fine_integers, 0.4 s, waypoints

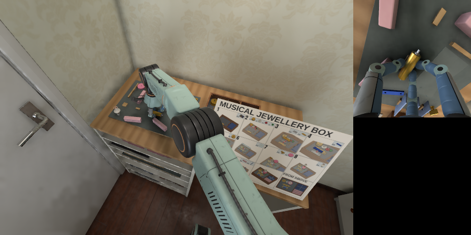R 479 518 27, 4 4 -100, 100 0 4, 21, tips 0 -25 147, 13 9 146, -13 9 146. Base. Camera 40 236 698, 54 20 -82, 36 -93 0
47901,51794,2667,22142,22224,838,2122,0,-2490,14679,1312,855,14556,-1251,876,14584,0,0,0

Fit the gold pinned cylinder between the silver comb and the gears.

48724,49680,7843,22142,22227,844,648,0,-1940,14512,1108,463,14391,-1067,408,14404,0,12,0
